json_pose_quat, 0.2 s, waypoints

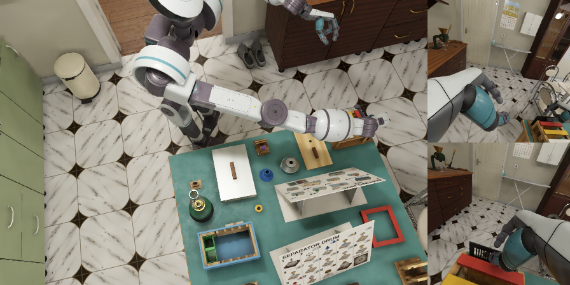R 941 121 110, -11 34 -93, 86 50 8, 0, tips 29 40 153, 30 76 155, 8 43 95. L 621 372 340, 50 -49 -71, -71 -70 -2, 6, tips 29 -36 154, 30 -81 155, 7 -43 95. Base. Camera 538 -828 1661, -19 35 -92, 94 33 -7
{"right": {"position": [0.941, 0.121, 0.110], "rotation": [0.133, -0.483, -0.857, -0.124], "gripper": 0.000, "thumb": [0.029, 0.040, 0.153], "index": [0.030, 0.076, 0.155], "middle": [0.008, 0.043, 0.095]}, "left": {"position": [0.621, 0.372, 0.340], "rotation": [0.136, 0.853, -0.360, 0.353], "gripper": 0.006, "thumb": [0.029, -0.036, 0.154], "index": [0.030, -0.081, 0.155], "middle": [0.007, -0.043, 0.095]}, "base": [0.000, 0.000, 0.000]}

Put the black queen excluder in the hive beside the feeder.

{"right": {"position": [0.942, 0.120, 0.111], "rotation": [0.131, -0.483, -0.857, -0.122]}, "left": {"position": [0.621, 0.371, 0.340], "thumb": [0.030, -0.036, 0.154], "index": [0.031, -0.081, 0.155], "middle": [0.007, -0.043, 0.096]}}
